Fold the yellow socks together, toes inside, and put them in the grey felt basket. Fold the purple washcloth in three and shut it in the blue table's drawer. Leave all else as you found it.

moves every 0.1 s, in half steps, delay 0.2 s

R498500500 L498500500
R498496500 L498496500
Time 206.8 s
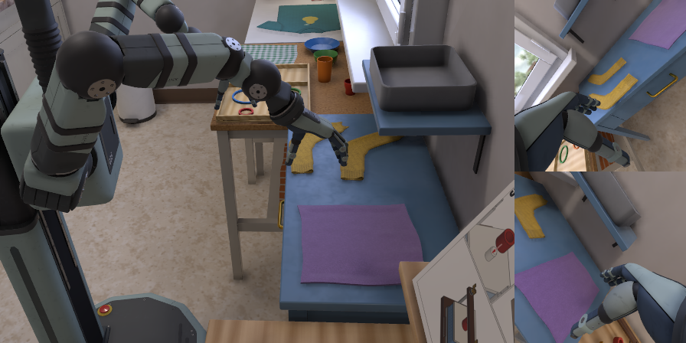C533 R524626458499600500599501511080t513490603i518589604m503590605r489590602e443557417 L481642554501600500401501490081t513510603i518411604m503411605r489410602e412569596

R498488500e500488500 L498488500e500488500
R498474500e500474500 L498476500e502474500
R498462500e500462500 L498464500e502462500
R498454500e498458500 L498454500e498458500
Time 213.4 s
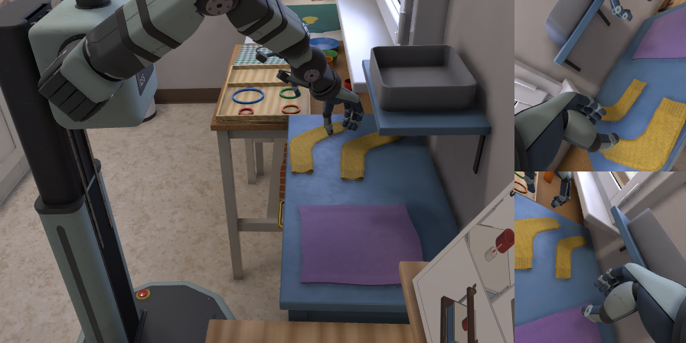C533 R539635501499600500577501564033t513516604i518561605m503562605r490561602e487541443 L530641558505600498405505530032t513484604i518439605m503439605r490439602e467555612

R493576570500468498500t500501500m500499500 L526560503500514498500t500499500i500501500m500501500
R493576568500470500500t500507499i500495500m500497500 L528560502498512498500t500505501i500498500
R497574564500472500500t500499500i500501500m500499500 L530558500498512498500i500495501
R510564548500478498500i500501500 L536552499500510498500
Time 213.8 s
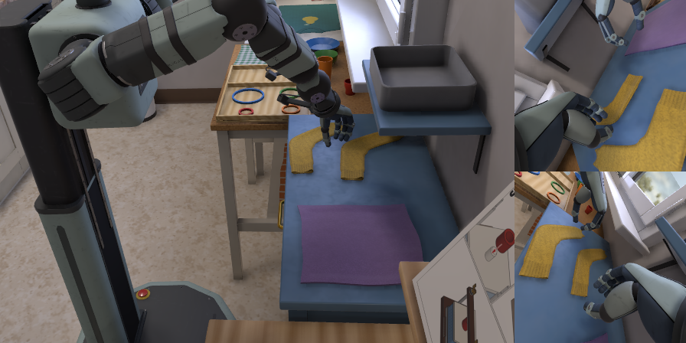C533 R538652517499600499560501580025t513521604i518558605m503560605r490560602e494555455 L537654559506600497408507539022t513476604i518443605m504441605r490440602e473563610

R520552529502486498500t500494501m500501500 L543544498500506498500
R531540512502492498500 L549538494
R538532499 L553532495
R541528495500500500500 L555528495e531538466
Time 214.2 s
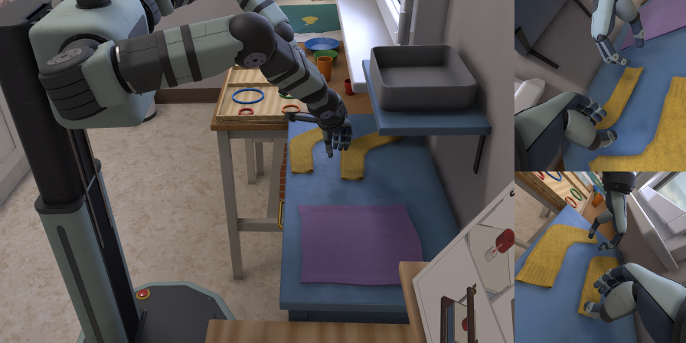C533 R543664525500600500550500587027t513519604i518559605m503559605r490560602e496570462 L546665559507600497411507544027t513480604i518440605m503440605r490440602e481570603

R541528495 L553528495
R531522498 L539522497
R518514498 L527514497
R508504497
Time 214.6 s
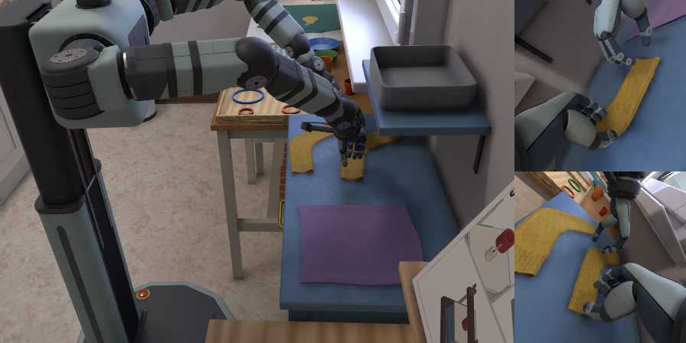C533 R551670524500600500550500587027t513519604i518559605m503559605r490560602e496578465 L557670558506600497411507544028t513481604i518440605m503440605r490440602e486576597

L502500498
hold
R498500500
hold
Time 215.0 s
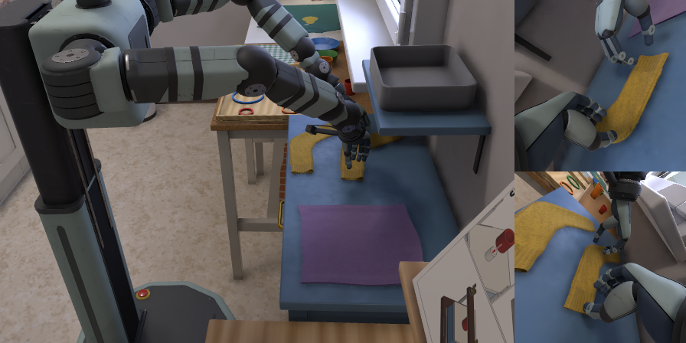C533 R553671524500600500550500587027t513519604i518559605m503559605r490560602e495583466 L560671558507600497410508544028t513481604i518440605m503440605r490440602e488578594

hold
R496500497 L496500499
L496498497
R496498497 L496498497
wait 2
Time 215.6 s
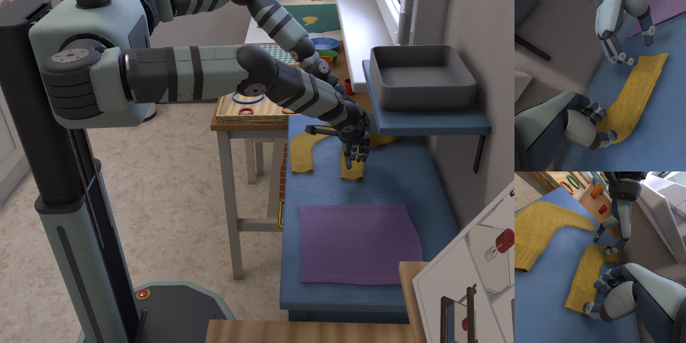C533 R552671524500600500550500587027t513519604i518559605m503559605r490560602e495582466 L559671558507600497410508544028t513481604i518440605m503440605r490440602e488578595

hold
R500506500 L500504500
R502514498500498500500 L502512498503502504500
R502518498 L504518499505502509500
R502520498500498500500 L504520499505500509500
